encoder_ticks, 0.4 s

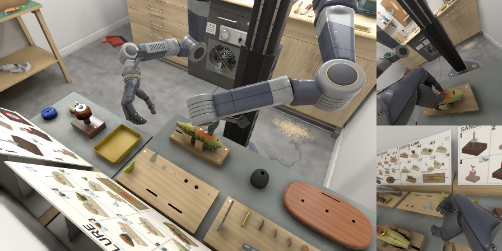R joints 48 9 -26 91 57 -75 -8, 482 -181 986, 0 75 -67, 100 0 0, 38, tips 15 20 124, 21 73 125, 4 73 125, -13 74 121, -28 76 110. L joints 13 71 -95 60 110 -94 -117, 413 39 980, -2 -1 -100, 96 28 -2, 0, tips 15 -39 124, 17 -54 125, 7 -45 64, -10 -42 57, -22 -41 52. Torso joints 726. Base. Camera 878 237 1569, -56 -35 -75, -55 84 2
2598,2149,1749,3085,2699,1191,1962,38,15,20,124,21,73,125,4,73,125,-13,74,121,-28,76,110,2198,2855,973,2735,3295,981,717,0,15,-39,124,17,-54,125,7,-45,64,-10,-42,57,-22,-41,52,726,0,0,2048

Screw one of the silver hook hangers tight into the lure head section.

2598,2148,1749,3085,2699,1192,1961,38,15,20,124,21,73,125,4,73,125,-12,73,121,-28,76,110,2406,2802,970,2917,3283,1225,1087,4,15,-33,124,16,-61,125,7,-42,69,-10,-41,61,-21,-39,55,727,0,0,2048
